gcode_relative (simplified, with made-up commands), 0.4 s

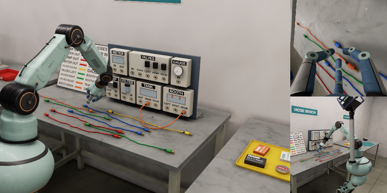R 549 140 64, 11 62 -78, -15 -76 -63, 26, tips 0 -21 147, 18 10 146, -18 11 146. Base. Camera -788 -1091 748, 79 50 -35, 53 -85 1

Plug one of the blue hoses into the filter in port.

G91 G1 X0.7 Y8.4 Z-9.7 A-0.3 B0.1 C2.0 S26.2
